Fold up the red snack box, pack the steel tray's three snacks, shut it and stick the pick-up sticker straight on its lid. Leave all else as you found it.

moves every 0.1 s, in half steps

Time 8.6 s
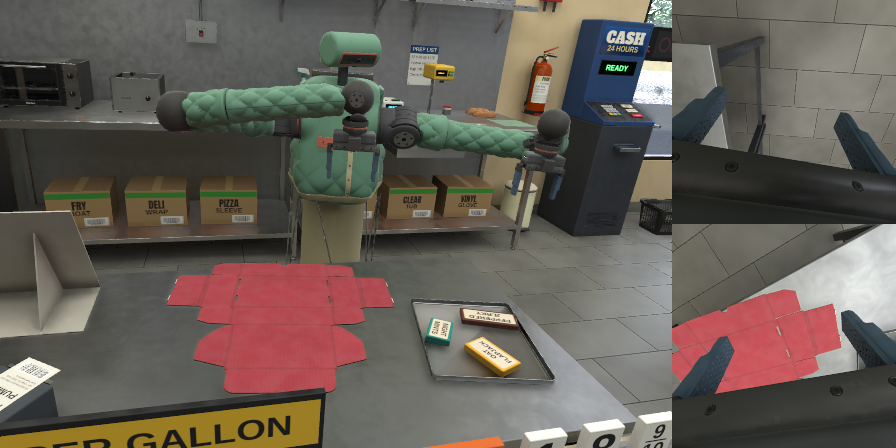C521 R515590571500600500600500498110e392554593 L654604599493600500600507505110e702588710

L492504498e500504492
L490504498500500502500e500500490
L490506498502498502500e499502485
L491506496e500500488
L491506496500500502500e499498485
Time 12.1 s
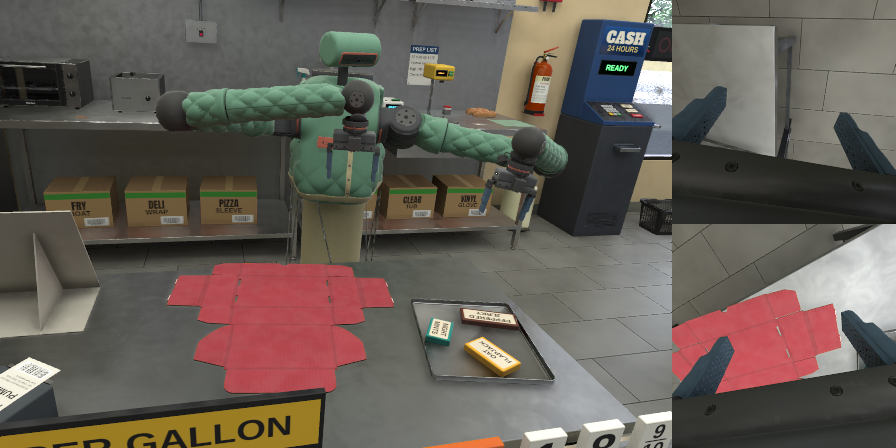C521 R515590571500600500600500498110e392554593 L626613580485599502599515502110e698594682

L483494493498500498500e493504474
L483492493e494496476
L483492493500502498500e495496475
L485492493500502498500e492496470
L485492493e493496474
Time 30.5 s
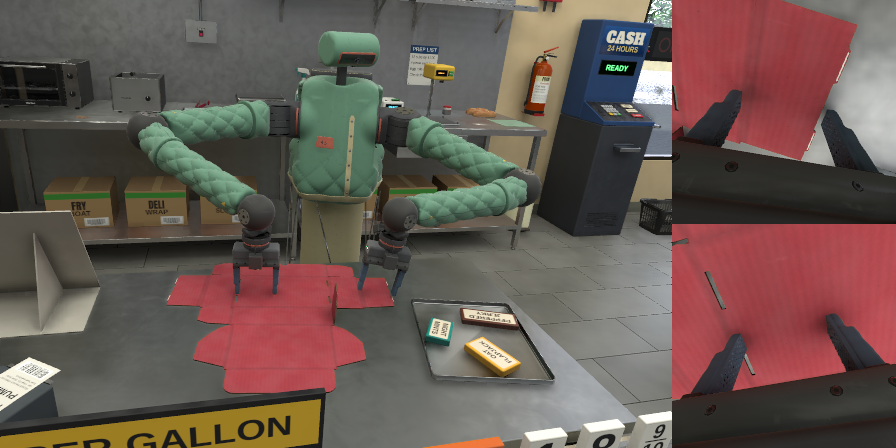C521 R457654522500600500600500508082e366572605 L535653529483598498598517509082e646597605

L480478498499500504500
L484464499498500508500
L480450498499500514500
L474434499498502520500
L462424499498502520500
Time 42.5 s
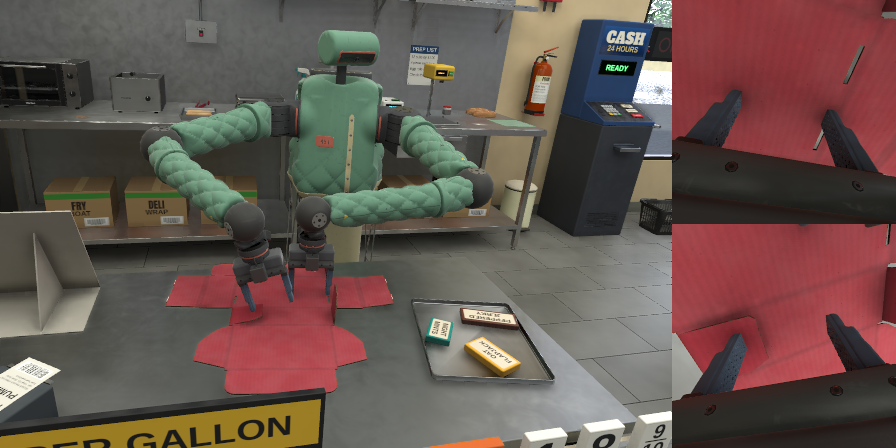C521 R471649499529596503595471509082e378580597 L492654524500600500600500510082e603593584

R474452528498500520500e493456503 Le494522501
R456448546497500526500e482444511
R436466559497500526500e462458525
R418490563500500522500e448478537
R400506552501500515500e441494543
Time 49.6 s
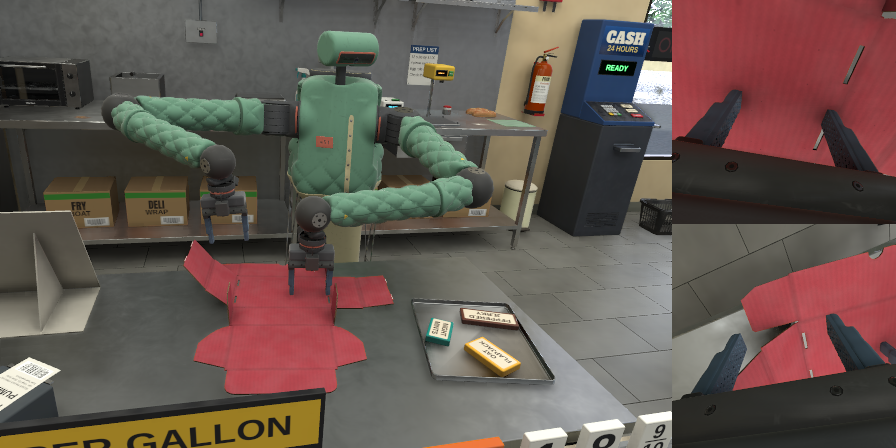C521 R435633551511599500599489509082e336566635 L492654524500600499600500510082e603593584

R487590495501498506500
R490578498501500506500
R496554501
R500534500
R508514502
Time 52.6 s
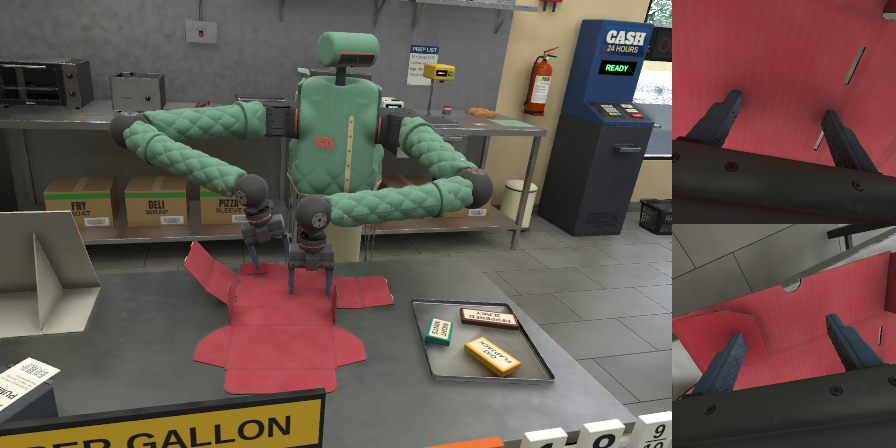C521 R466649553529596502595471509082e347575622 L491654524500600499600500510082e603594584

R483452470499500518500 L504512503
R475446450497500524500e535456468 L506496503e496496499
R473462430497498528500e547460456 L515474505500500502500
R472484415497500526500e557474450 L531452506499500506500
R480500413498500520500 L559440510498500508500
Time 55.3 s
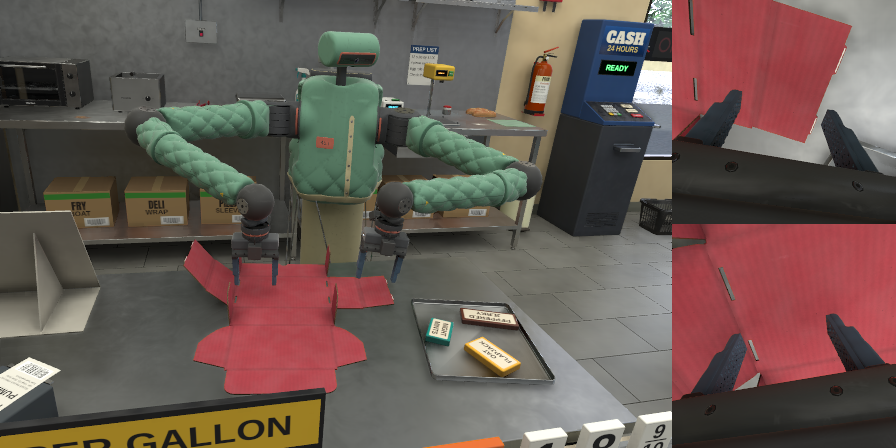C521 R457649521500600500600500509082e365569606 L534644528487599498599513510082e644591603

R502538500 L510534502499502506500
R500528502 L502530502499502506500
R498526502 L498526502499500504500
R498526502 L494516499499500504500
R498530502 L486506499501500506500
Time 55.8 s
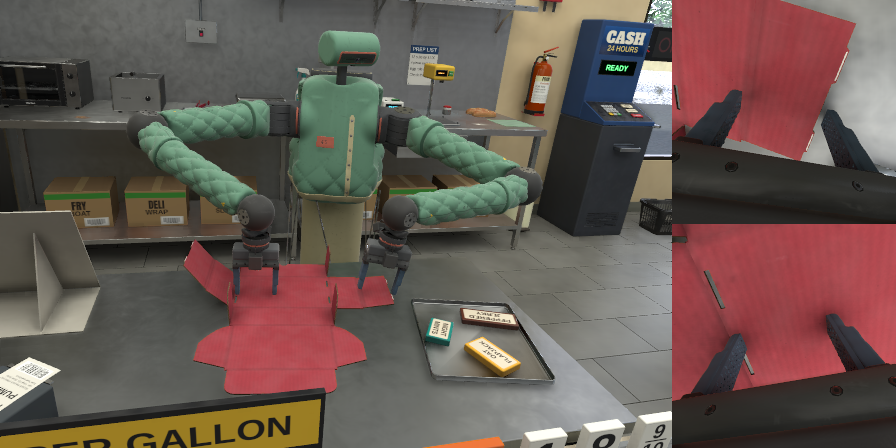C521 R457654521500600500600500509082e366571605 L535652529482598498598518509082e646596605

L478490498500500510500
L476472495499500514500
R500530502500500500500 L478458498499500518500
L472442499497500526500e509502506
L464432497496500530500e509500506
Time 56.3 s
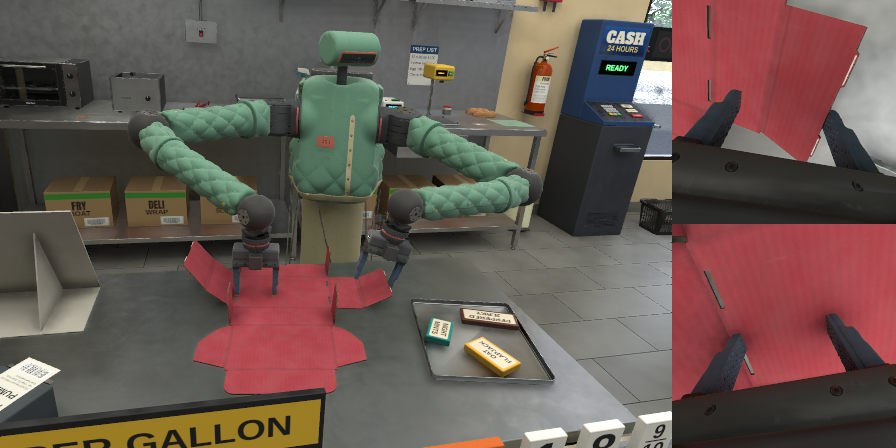C521 R457654521500600500600500509082e367572605 L531644528469595497595531509083e648596606

L454422497498500522500
L445420497
L431424497499502504500
L422434495
L413448495499500496500e426472451
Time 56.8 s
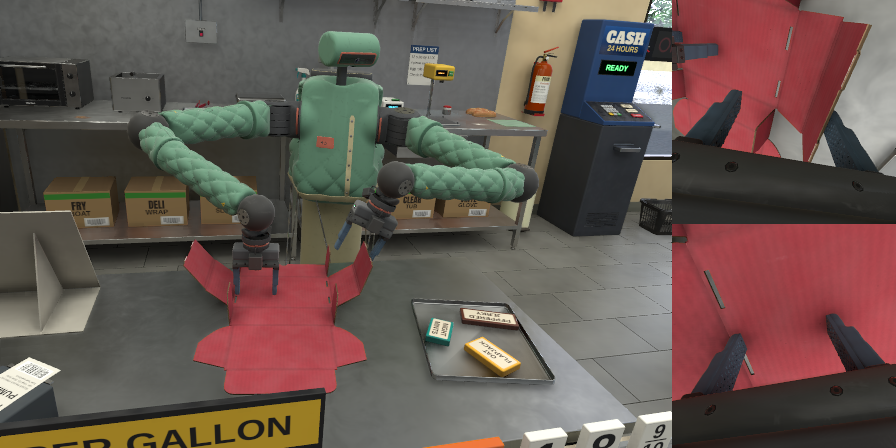C521 R457654521500600500600500509082e367572605 L517626527460591496591540508082e640592600

L407460494500500492500e416466449
L403474493500500490500
L407486494502500490500
L425496496502500492500
L447500500499498494500
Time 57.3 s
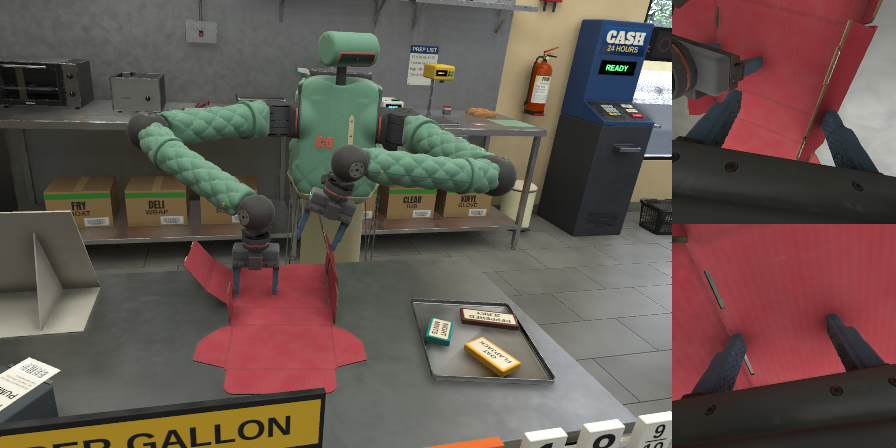C521 R457654521500600500600500509082e367572605 L492619525468595497594532508082e618585588

L480490517499498494500
L507478536500504490500
L521478557497522485500e506476501
R500526502 L527486570495540483500e515474505
R500512502e507506495 L526502564495558485500
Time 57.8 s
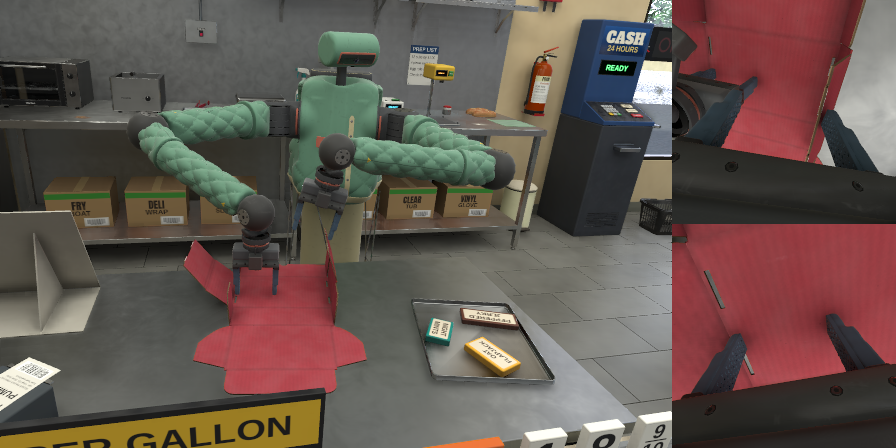C521 R457654521500600500600500509082e367572605 L492616535479598498598521493082e617578587

R502494502500498500500 L522520553494572487500
R509474504498484498500 L519528547494578489500
R521458506495466495500 L520526545492578490500
R535460511491444492500 L521526547492578490500e507512504
R546476513490428490500 L522528545494578491500e507510504
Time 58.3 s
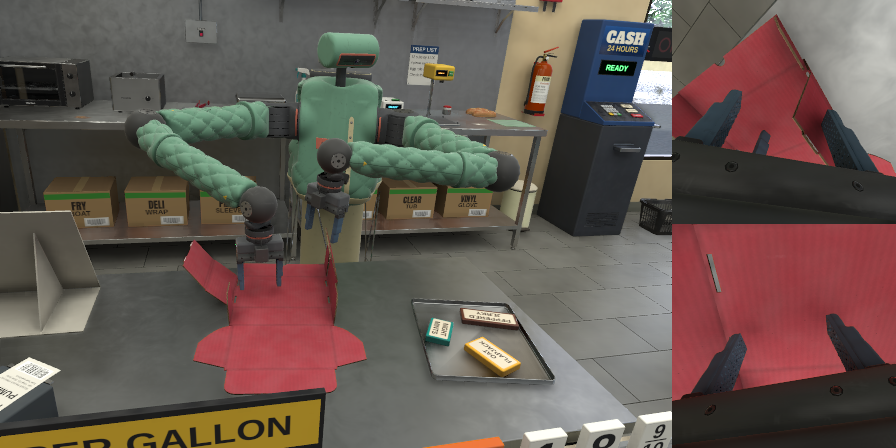C521 R460650521503600498596498527082e366569606 L496623546489599502575509435082e621580589

R551486510490424488500 L521530541494576491500e504510501
R553490508490420488500e515528487 L519534536494578491500e506514501
R551488510490420490500e517522485 L517528530493568493500e502512500
R551482510490422490500e519514485 L513518527495554495500
R550490514492422488500e522528484 L509512518499530496500
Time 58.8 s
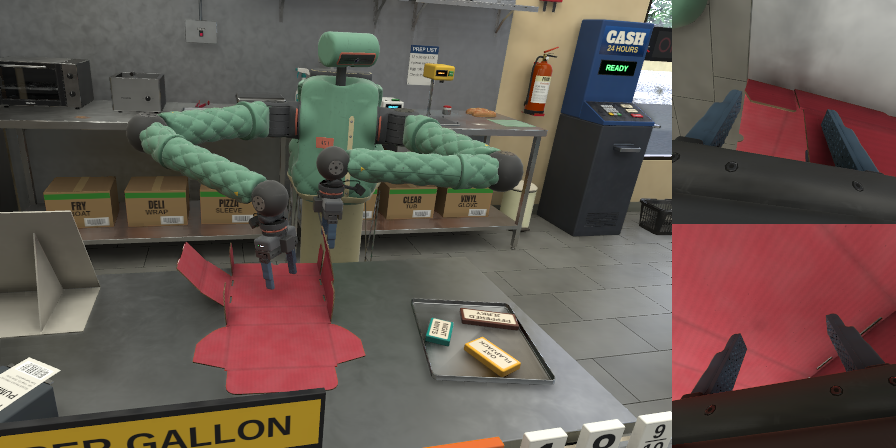C521 R475646524517598496546495589082e367572605 L501631557499600500514500401082e624581590

R551486512490422488500e524528482 L505500507500510498500
R545490511490430490500e524528482 L502498502
R537490511493444493500e522524484
R521494508497468495500e519518487
R507494504498488498500
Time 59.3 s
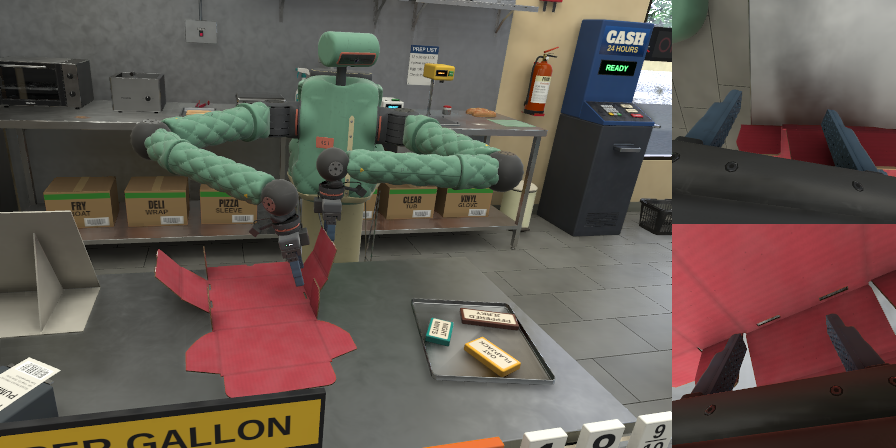C521 R485644527525597502493500600082e371576602 L502632557500600500509500400082e623581590

hold
hold
R479506502500494500500
R457516502500486500500
R436524504500478500500
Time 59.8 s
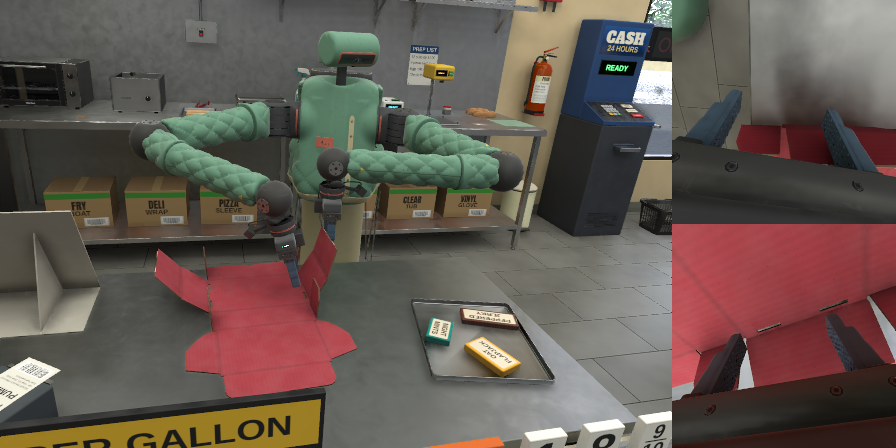C521 R480645527526597504486500599082e368578604 L502632557500600500509500400082e623580590

R432528505500476500500e476520518 L500494502
R446530504500482500500 L500482502
R473530503500490502500 L502464502
R491530502500496502500 L504446503
R502524502 L504436503
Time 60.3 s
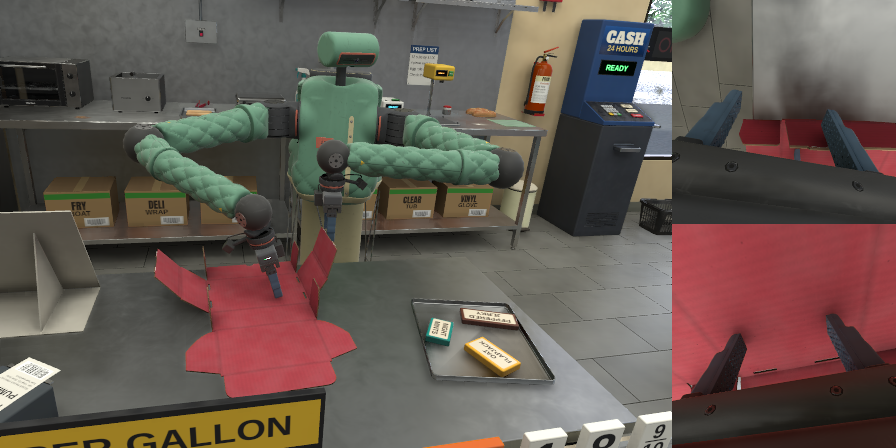C521 R469654527525597507472500596082e363582608 L502625557500600500510500400082e624577590

R518514501500504500500 L502444502
R534514503500510500500 L500460500
R547514501500514500500 L500480500
R553514502500514500500
R554514504500514498500e536510474
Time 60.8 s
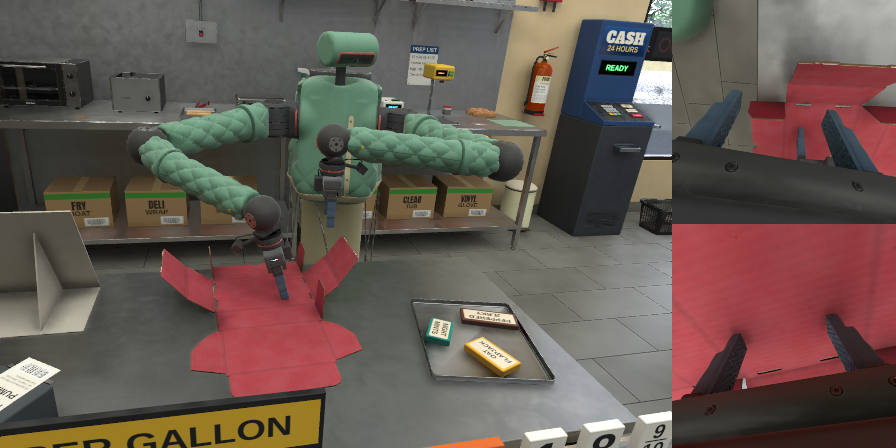C521 R475654526524597505480500598082e367582605 L501616558500600500509500400082e623574590

R554514504500514498500 L504496501e496500497
R550514504500514498500e535516476
R546514505500512498500e528526481 Le497504495
R529514506e518526489
R519514506e514518492
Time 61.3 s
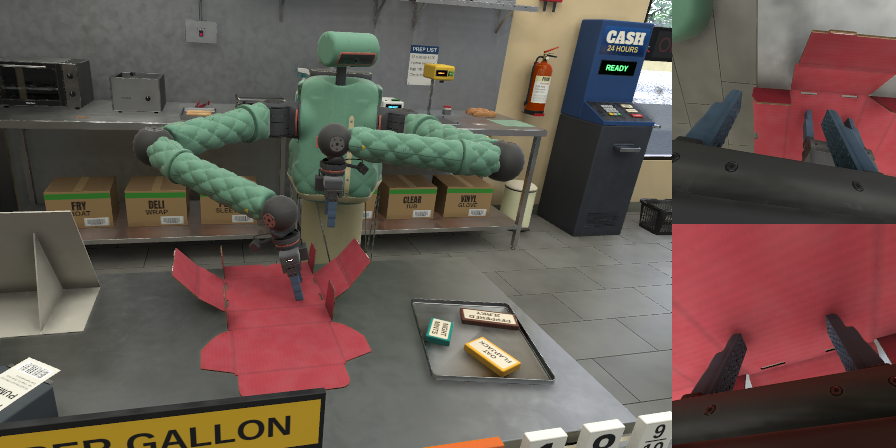C521 R485654526525597502490500600082e372581601 L502616557500600500509500400082e623573590

Re509520496
hold
hold
hold
hold
L504498501
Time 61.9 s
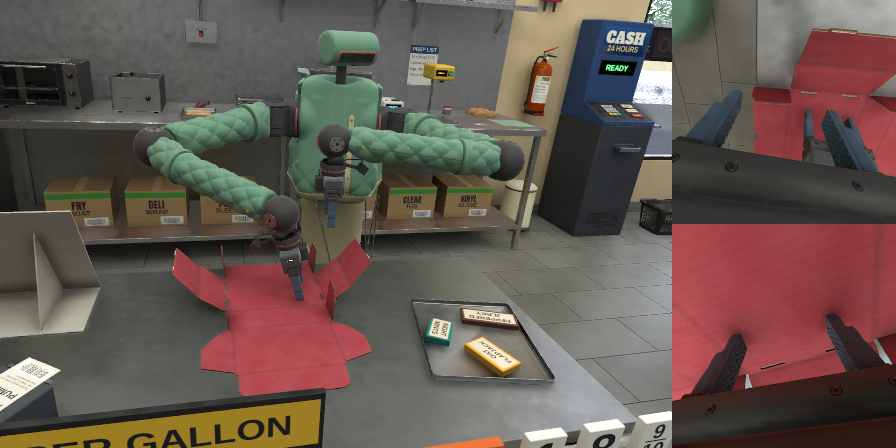C521 R485654526525597502491500600082e372581601 L502616557500600500509500400082e623573590

hold
hold
hold
R506496503 L489516506500496500500
R497484504500498498500 L472540509500488500500
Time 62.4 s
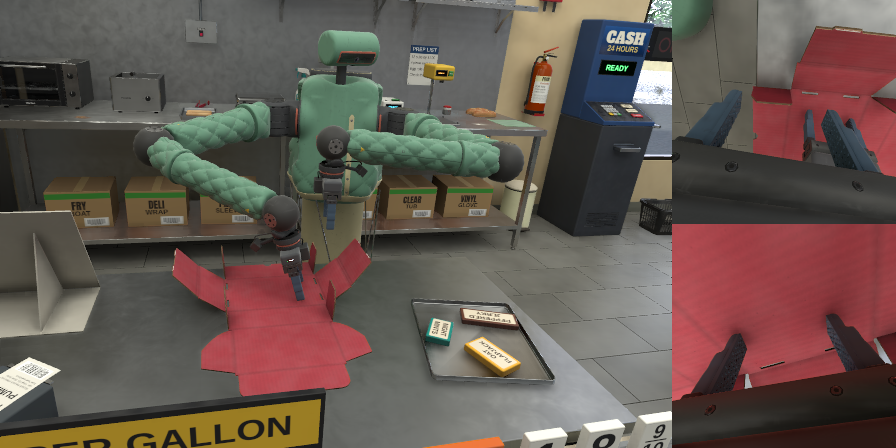C521 R485653526525597503490500600082e372581601 L500619558500600500512500401082e622574590

R479482504500484498500 L453566513500482500500
R464488507498472498500e488506508 L446582516498480500500
R474506509498478498500e496508501 L463588513498486500500e467552490
R491518506500492500500e507518495 L484586507500492502500e484550497
R504522503e514522491 L500572502e492542500
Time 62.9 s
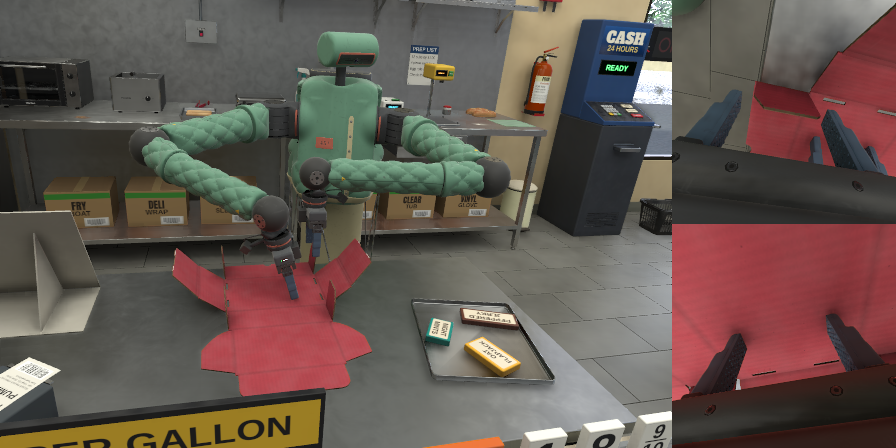C521 R480654527525597506476500597082e369582603 L491641560500600500525500403082e614585587

R504526501 L504554501
L504528491
R502528500 L504506480
L504490480
L503480484
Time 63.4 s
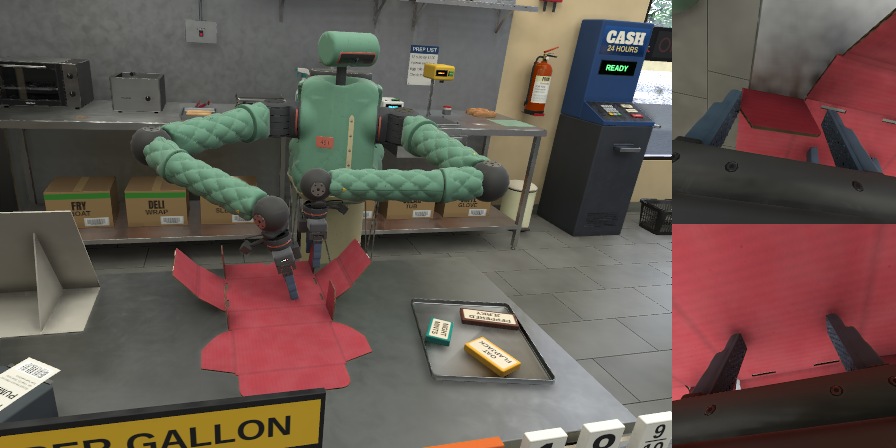C521 R480654527525597506476500597082e369582603 L492646557500600500524500403083e614588587

L507470477
L510464469
L512462460498500500500
L514466448
L517474442
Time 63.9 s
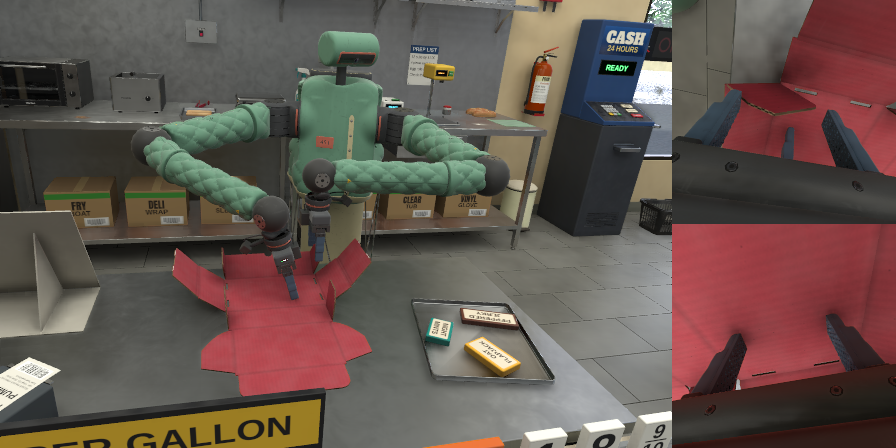C521 R480654527525597506476500597082e369582603 L494637548499600501524501403083e614584586

L518482438
L518494438e491490496
L517502442
L516508452
L512512462
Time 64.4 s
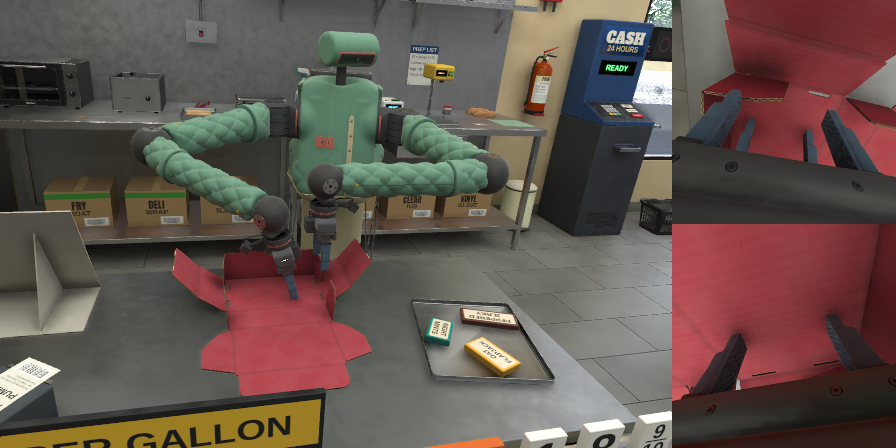C521 R480654527525597506476500597082e369582603 L497636533500600501524501403082e612583586

L509514475
R502524500 L506516489
R502508500
R502488500
R498456500 L504512499
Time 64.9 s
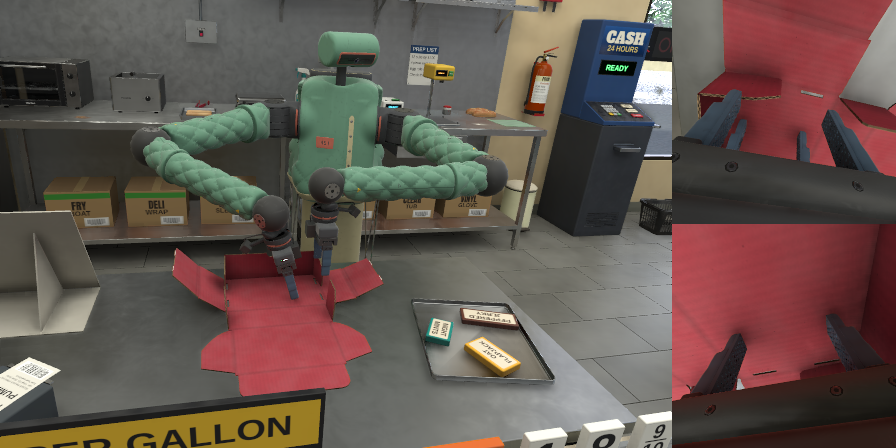C521 R480652527525597506476500597082e369582603 L498638531499600502524503403083e612584585

R494420501e498466500
R489400502e495456503
R486396508500500500500e495460503 Le498506500
R481424537504500501500e483474513
R479460565508500502500e471490523
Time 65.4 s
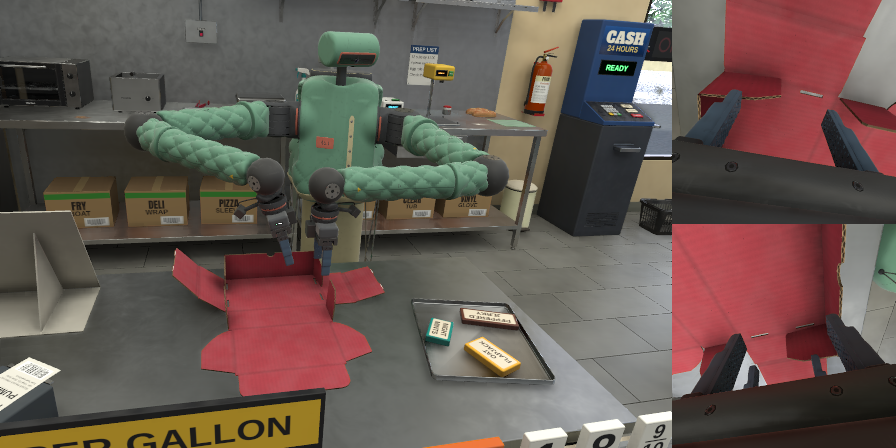C521 R475630532525597508476498597082e364571607 L498638531499600502524502403082e612583586

R491516555508500502500e486514509
R504562533e505536495
R514584511e517542485
R516586499502500500500
R515564497
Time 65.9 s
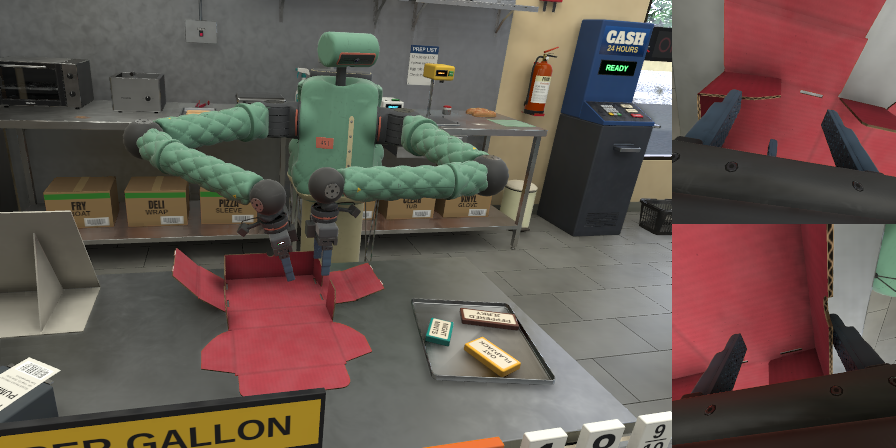C521 R476646537524596511476495597082e363578608 L498638531499600502524502403083e612583586

R510546500
R504532501
R502522502
R502520502
R502526502
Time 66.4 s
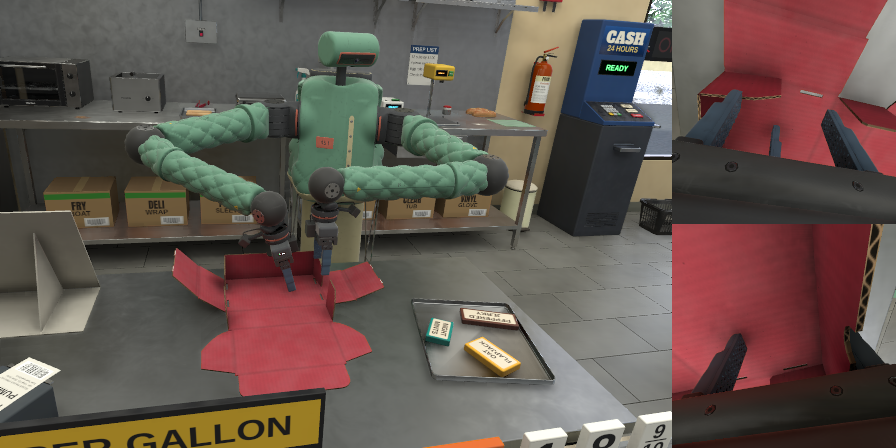C521 R477653537525596509476497597081e364582607 L498637531499600501524501403082e612583586

R502526502e514514491
hold
hold
hold
L504492503
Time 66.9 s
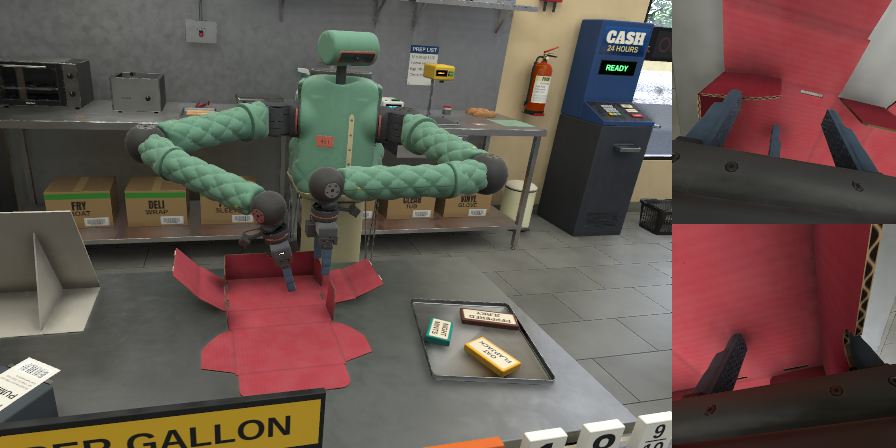C521 R477654537525596508476499597081e363582607 L498637531499600501524501403082e612583586

L504474499
L509462477
L514460452
L521474423
L526490401
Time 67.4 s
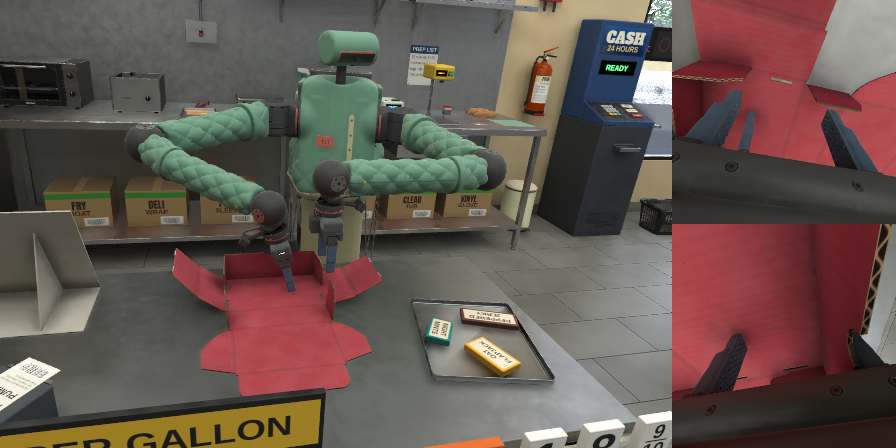C521 R477654537525596508476499597081e363582607 L501630518500600500524500403082e610580585

L525508403e462502488
L523524415
L514548452
L505566485
L502562500
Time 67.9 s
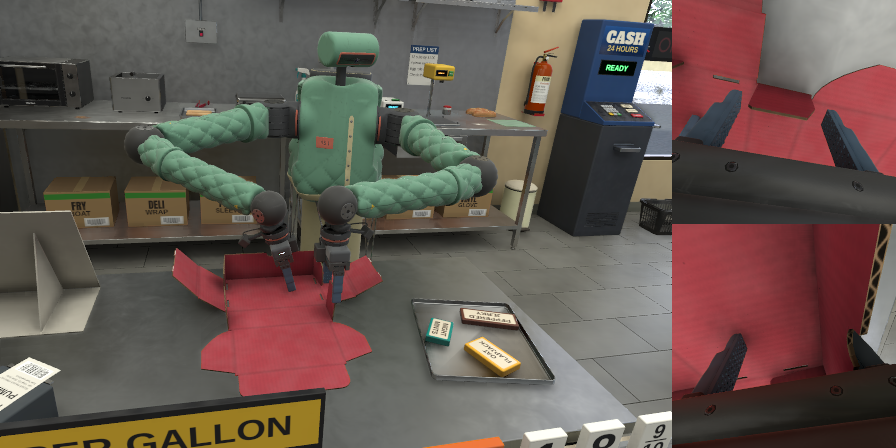C521 R477654537525596507476499597081e363582608 L505642503500600500524500403082e604584583

L501544504
L502524513
L500504520e500502500
L500488520
L498478520
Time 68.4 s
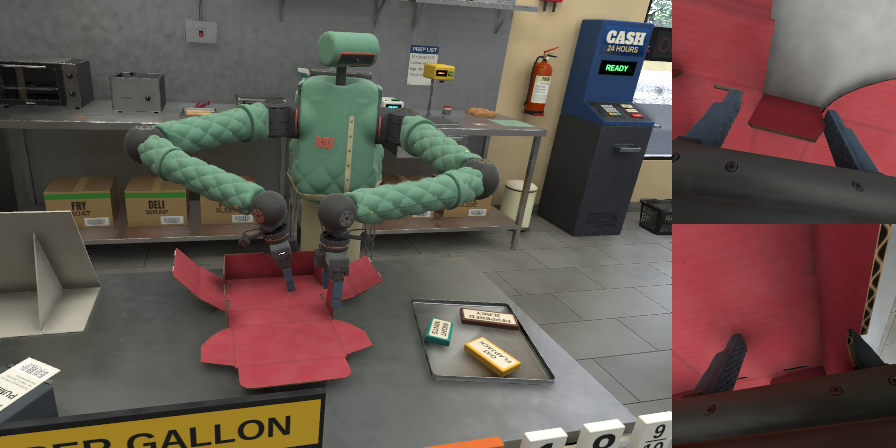C521 R477654537525596507476499597081e363582608 L505645507500600499524499403083e606586584

L493468527
L491462537
L489462547
L489464557
L488474563
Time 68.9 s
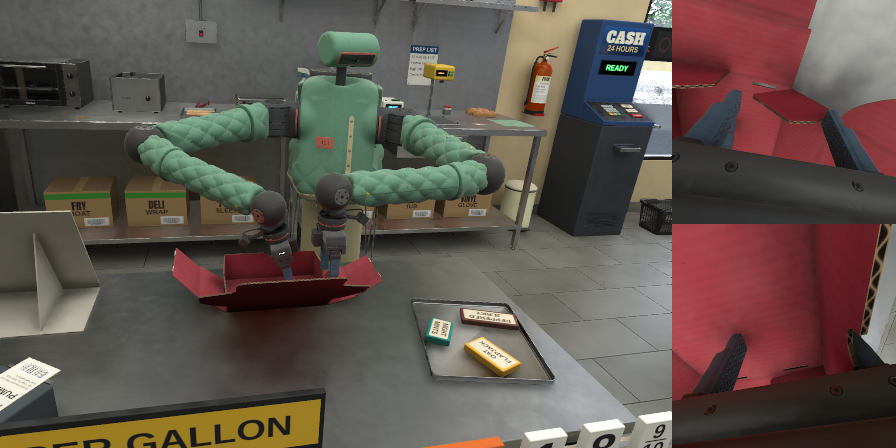C521 R477654537525596507476499597081e363582608 L503637516500600498524498403083e609583585

L485486564e509498504
L486498562
L486506558
L489514547504500501500
L491516533
